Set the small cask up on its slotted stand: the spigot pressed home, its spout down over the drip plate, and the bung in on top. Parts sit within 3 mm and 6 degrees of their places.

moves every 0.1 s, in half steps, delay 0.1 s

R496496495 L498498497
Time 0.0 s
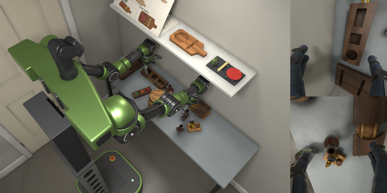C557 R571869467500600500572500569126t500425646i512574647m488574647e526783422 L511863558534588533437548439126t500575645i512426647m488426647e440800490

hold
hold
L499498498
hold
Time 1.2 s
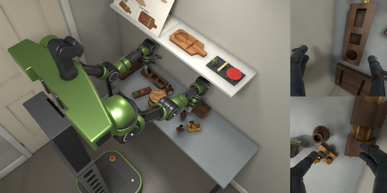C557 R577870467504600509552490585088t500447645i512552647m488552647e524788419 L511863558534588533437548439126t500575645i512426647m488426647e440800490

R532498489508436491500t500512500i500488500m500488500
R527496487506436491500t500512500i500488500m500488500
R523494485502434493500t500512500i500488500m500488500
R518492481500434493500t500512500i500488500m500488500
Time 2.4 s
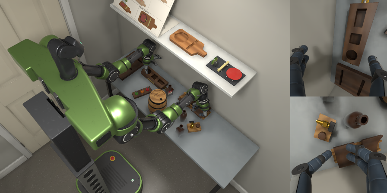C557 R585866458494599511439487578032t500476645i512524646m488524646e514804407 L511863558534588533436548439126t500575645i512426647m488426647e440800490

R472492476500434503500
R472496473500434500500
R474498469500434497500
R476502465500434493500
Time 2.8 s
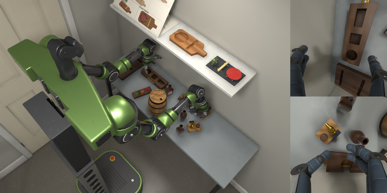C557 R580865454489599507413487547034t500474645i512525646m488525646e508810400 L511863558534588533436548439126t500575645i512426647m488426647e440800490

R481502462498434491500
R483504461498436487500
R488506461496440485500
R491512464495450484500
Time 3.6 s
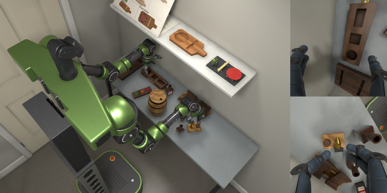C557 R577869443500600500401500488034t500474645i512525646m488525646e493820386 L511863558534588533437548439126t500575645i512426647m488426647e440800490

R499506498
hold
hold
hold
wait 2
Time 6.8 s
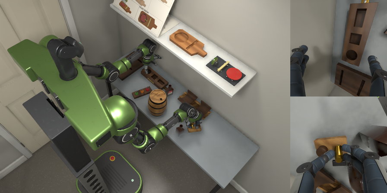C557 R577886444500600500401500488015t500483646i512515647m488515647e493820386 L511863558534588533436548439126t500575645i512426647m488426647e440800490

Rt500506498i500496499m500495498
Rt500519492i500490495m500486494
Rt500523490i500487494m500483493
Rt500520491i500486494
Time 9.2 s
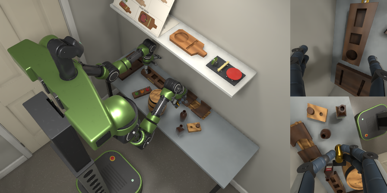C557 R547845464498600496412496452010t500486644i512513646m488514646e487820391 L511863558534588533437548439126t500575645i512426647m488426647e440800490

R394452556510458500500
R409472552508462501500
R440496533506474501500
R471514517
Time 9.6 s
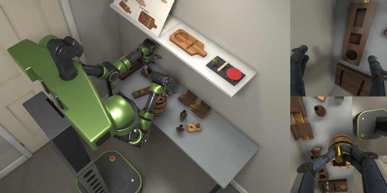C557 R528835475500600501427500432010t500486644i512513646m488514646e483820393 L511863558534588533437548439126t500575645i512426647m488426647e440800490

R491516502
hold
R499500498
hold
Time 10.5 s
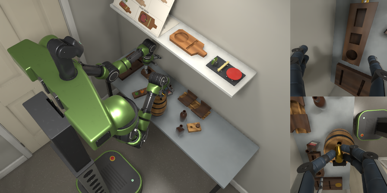C557 R524838477499600502431501428010t500486644i512513646m488514646e482821392 L511863558534588533437548439126t500575645i512426647m488426647e440800490

R498512497
R498510497
R499510498
R499510498
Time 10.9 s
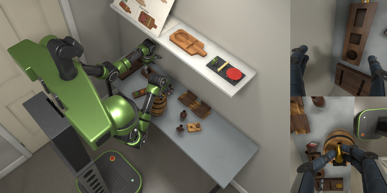C557 R524840477500600502430501429010t500486644i512513646m488514646e481821391 L511863558534588533437548439126t500575645i512426647m488426647e440800490

R499510498
R499510496
R500510497
R500510497
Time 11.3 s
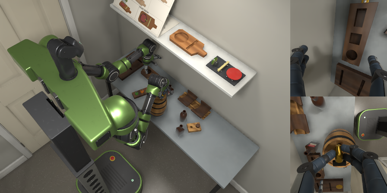C557 R524842477499600502430501429010t500486644i512513646m488514646e481821390 L511863558534588533437548439126t500575645i512426647m488426647e440800490

R499510498
R499508498
hold
R499502498
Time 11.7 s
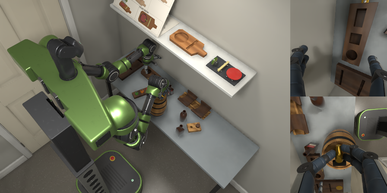C557 R524844477499600502430501429010t500486644i512512646m488514646e481821389 L511863558534588533437548439126t500575645i512426647m488426647e440800490

hold
hold
hold
R499502498
R499506498t500525487m500477489
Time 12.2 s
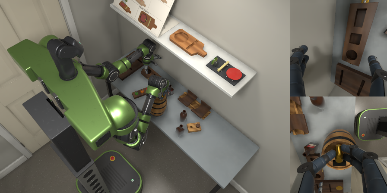C557 R524845477499600502430501429010t500486644i512512646m488514646e480821389 L511863558534588533437548439126t500575645i512426647m488426647e441800490

R499510498
R499510498
R499508498
R499508498
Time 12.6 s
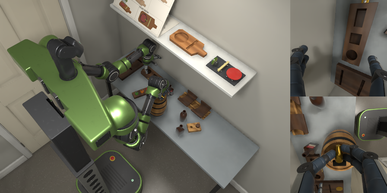C557 R524846477500600502430501429010t500486644i512512646m488514646e480822389 L511863558534588533437548439126t500575645i512426647m488426647e441800490

hold
hold
hold
R498500501
R497494500
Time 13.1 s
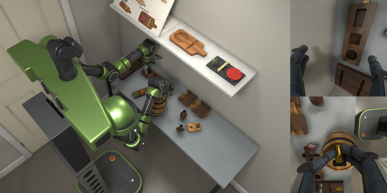C557 R524846477500600503430502429010t500486644i512512646m488514646e480822389 L511863558534588533437548439126t500575645i512426647m488426647e441800490

hold
R497494500
hold
hold
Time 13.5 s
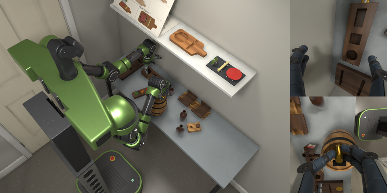C557 R524846477499600502430501429010t500486644i512512646m488514646e480822389 L511863558534588533436548439126t500575645i512426647m488426647e441800490

hold
Rt500513494i500489495m500488495
Rt500501500i500499500m500499500
Rt500499500i500501500m500501500
Rt500498500i500503500m500502500
R499498498t500497499i500503499m500503499
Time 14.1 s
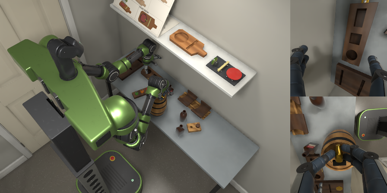C557 R524846477500600502430501429013t500484645i512514646m488515647e480822389 L511863558534588533437548439126t500575645i512426647m488426647e440800490

Rt500492500i500508500m500508500
Rm500509500
Rt500495501i500506501m500508500
Rm500502500
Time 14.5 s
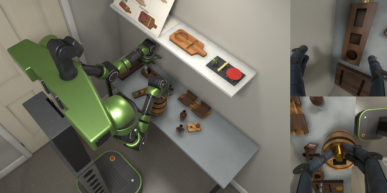C557 R524845477500600502430501429027t500478645i512521646m488522647e480822389 L511863558534588533437548439126t500575645i512426647m488426647e440800490

Rt500499501i500502500
R500494497 L508496494502506499500
R500486497t500499500m500499500 L523492485504516495500
R500474497 L553486470507534490500
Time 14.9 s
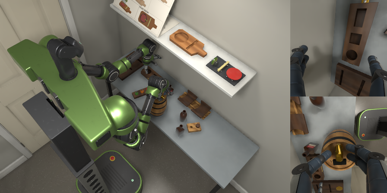C557 R524846477500600502430501429032t500476646i512523647m488525647e480822389 L511863558535588533436548439126t500575645i512426647m488426647e441800490

R499466496 L582480450512552483500
R502468486498504501500 L602474432514566479500
R510478470496508501500 L608470418519574478500
R520496444491516502500 L607470409519578478500
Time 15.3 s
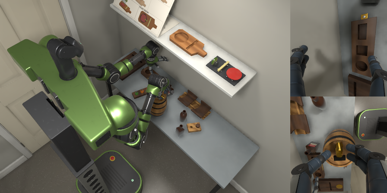C557 R524841477500600502430501429032t500475645i512524646m488524647e481821390 L522861552547583528428555457126t500575645i512426647m488426647e443800487

R528514418490522503500 L602470400520580480500
R528532398485528504500 L594470393521580481500
R518546385482528506500 L587470386525580483500
R503554382479528509500 L580474381527580482500
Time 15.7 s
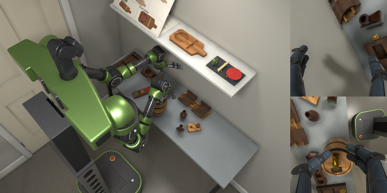C557 R529842464498600497421496438032t500475645i512524646m488524647e480822385 L544855534568573506427568506126t500575645i512426647m488426647e447801481

R487558384477526510500 L572476377528582484500
R475560388476522511500 L564478373529582485500
R463562392476518511500 L556478369530582487500
R456562396475518514500 L550482364533582487500
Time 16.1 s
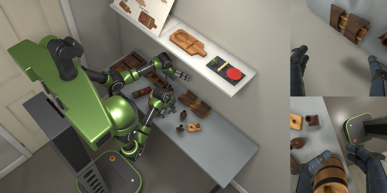C557 R528852444491598485413484453032t500475645i512524646m488524647e476824375 L558850512572568483447569550126t500575645i512426647m488426647e450801474

R450560398475516514500 L542486360535584486500
R445556398475516514500 L535490358537584487500
R442552398474514512500 L528492355539584485500
R442546398474516512500 L523494355542582486500
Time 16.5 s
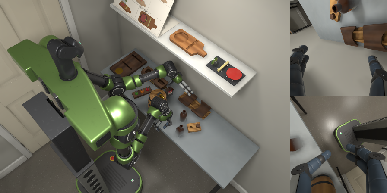C557 R521862427482595473411473464032t500475645i512524646m488524647e469825364 L566848491564568464481559578126t500575645i512426647m488426647e452802466

R441540399476516511500 L515498355543582484500
R441536399476516511500 L511500356546580485500
R441530399476516511500 L507502357546580485500
R441526399474518509500 L502502358548578484500
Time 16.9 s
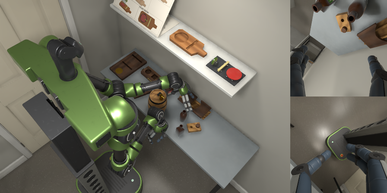C557 R510871406471587461410461479032t500475645i512524646m488524647e462824354 L571848461546576454535532588126t500575645i512426647m488426647e453803456

R441520399474518509500 L497502361548576481500
R447514410478518507500 L494502376542566483500
R455508428482514506500 L493502405533550485500
R469504456488508504500 L492500440520532490500
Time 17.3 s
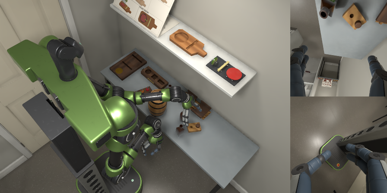C557 R502875390462580453411454494032t500475645i512524646m488524647e455821345 L571849440534584458570507571126t500575645i512426647m488426647e453804447

R484502479 L494500472
R494500495 L497498492503506498500
hold
hold
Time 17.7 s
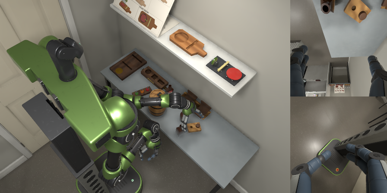C557 R497875382458575449412452501032t500475645i512524646m488524647e453820342 L570849429531587463582494556126t500575645i512426647m488426647e452805444

hold
hold
hold
R496500501 L494496499
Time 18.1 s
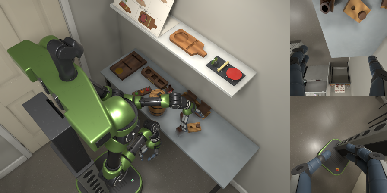C557 R497875382458575449412452501032t500475645i512524646m488524647e453820342 L571849429531587463583494556126t500575645i512426647m488426647e452805444

L493496500
hold
hold
hold
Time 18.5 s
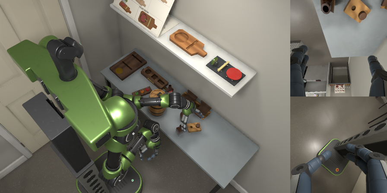C557 R497876383458575449412452501032t500475645i512524646m488524647e453820342 L570849429531587463583494556126t500575645i512426647m488426647e452805444

B502499500
B510496500
B523491499
B535486498
B544482498
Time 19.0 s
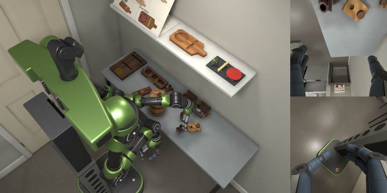C557 R500875384459576450412453501032t500475645i512524646m488524647e457820344 L573848430532587463583493556126t500575645i512426647m488426647e456805445

B549480498
B549480498
B544483499
B535486499
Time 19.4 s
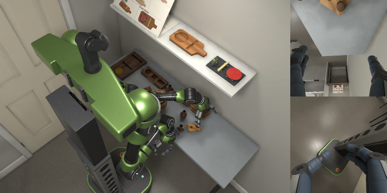C557 R519876391458575450412452502032t500475645i512524646m488524647e477820352 L592849437531587463583494556126t500575645i512426647m488426647e476805453

B523491499
hold
hold
hold
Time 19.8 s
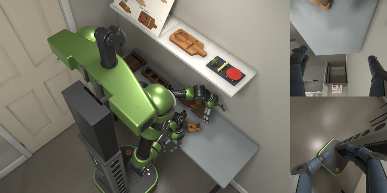C557 R532876396457575450412452502032t500475645i512524646m488524647e487820355 L606849442531588463583494555126t500575645i512426647m488426647e486806457

hold
hold
hold
hold
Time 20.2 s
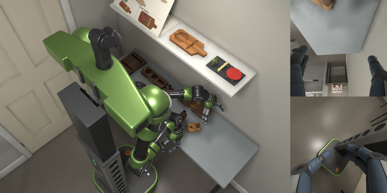C557 R530875395458575450412452502032t500475645i512524646m488524647e486820356 L604848441531587463583494555126t500575645i512426647m488426647e486805457

hold
hold
hold
hold
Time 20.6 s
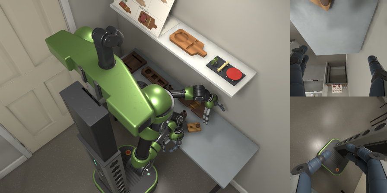C557 R531876396458575450412452502032t500475645i512524646m488524647e487820356 L605849442531587463583494555126t500575645i512426647m488426647e486806457

hold
hold
R498508501e500508500 L498508501e500508500
R497522500e500524500 L497520500e500522500
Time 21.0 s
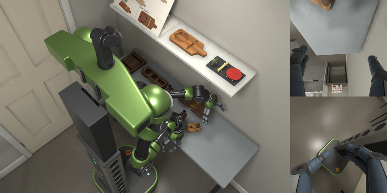C557 R531876396458575450412452502032t500475645i512524646m488524647e487820356 L605849442531587463583494555126t500575645i512426647m488426647e486805457

R496540498e500540500 L494538499e500540500
R496554498e500550500 L494552499e500550500
R497562500e501552502 L497562500e500552500
R498558501e501552502 L498558501e500550500
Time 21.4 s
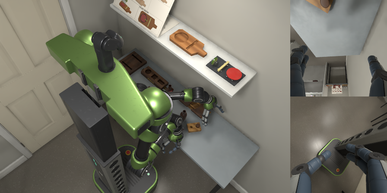C557 R531882395458575450412452502032t500475645i512524646m488524647e487825356 L605855442531587463583494555126t500575645i512426647m488426647e486811457

R498550501e501550502 L498550501e500550500
R497548500e500550500 L497546500e500550500
R496548501e500550500 L497548500e500550500
R496550501e500550500 L497548500e500550500
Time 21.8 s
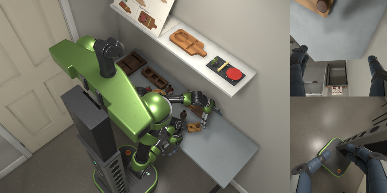C557 R531892396458575450412452502032t500475645i512524646m488524647e487835356 L605865442531587463583494555126t500575645i512426647m488426647e486820457

R497544500e501550502 L497544500e500550500
R497534500e500548500 L497532500e500548500
L497516500
L497504500
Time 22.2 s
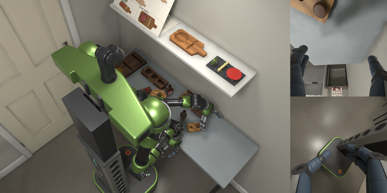C557 R531900396458575450412452502032t500475645i512524646m488524647e487843356 L605873442531587463583494555126t500575645i512426647m488426647e486829457

hold
hold
hold
hold
L498500520504498502500
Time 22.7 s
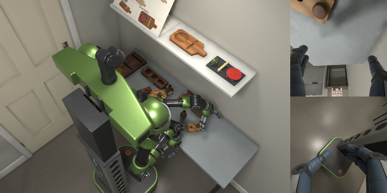C557 R531901395458575450412452502032t500475645i512524646m488524647e487845355 L605874441531587463583494555126t500575645i512426647m488426647e486831457

L495502542511496507500
L492502577518492514500
L488500605522488518500
L484496626526486523500
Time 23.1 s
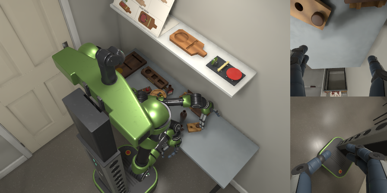C557 R531901395458575450412452502032t500475645i512524646m488524647e487845355 L604875448528590468582494557126t500575645i512426647m488426647e487830458

L479494633527484525500
L471494626525484526500
L466500615524486524500
L466506593520488522500
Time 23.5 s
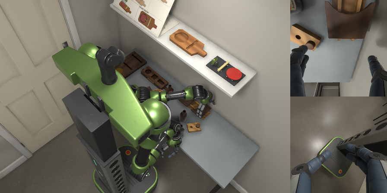C557 R531901396458575450412452502032t500475645i512524646m488524647e487845355 L601874471517597484577497563126t500575645i512426647m488426647e491826463

L468516570515490519500
L479526542
L489530519505498506500
L495522504
